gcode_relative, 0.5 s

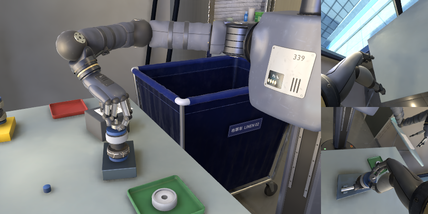R 527 -191 144, 1 0 -100, -53 85 -1, 23, tips 16 27 124, 24 66 126, 6 65 125, -10 43 56, -22 42 51. L 466 363 229, 0 0 -100, -100 0 0, 96, tips 15 12 123, 21 -106 124, 4 -106 125, -13 -107 122, -28 -104 102. Base. Camera 764 430 465, -48 -79 -39, -85 52 -1

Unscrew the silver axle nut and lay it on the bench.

T1 G91 G1 X0.0 Y0.7 Z-1.2 A0.2 B-0.2 C-53.3 S24.1
T1 M100 (index) 0.2 1.0 0.1
